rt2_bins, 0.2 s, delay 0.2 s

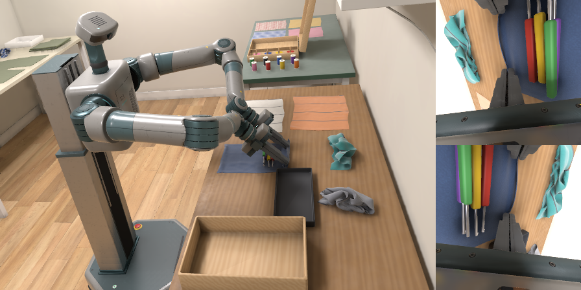R 723 -80 21, 72 -4 -70, 69 -4 72, 0. L 731 44 19, 72 -5 -69, -69 4 -72, 2. Base. Camera 711 -1421 895, -15 85 -50, 99 10 -13

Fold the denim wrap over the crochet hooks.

0 127 128 135 129 137 128 255 128 128 128 128 128 128 255 128 128 128
